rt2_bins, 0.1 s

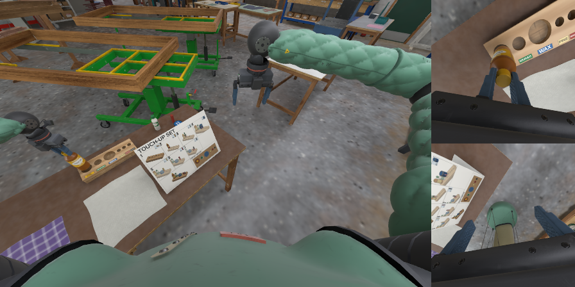R 620 -160 1290, 0 0 -100, 0 -100 0, 110. L 580 733 1039, 0 0 -100, 0 -100 0, 25. Base. Head -3 52. Camera 136 1 1639, 62 -3 -79, -5 -100 0

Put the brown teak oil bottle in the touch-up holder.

0 129 128 128 128 128 128 0 128 128 128 128 128 128 208 128 128 128 128 128
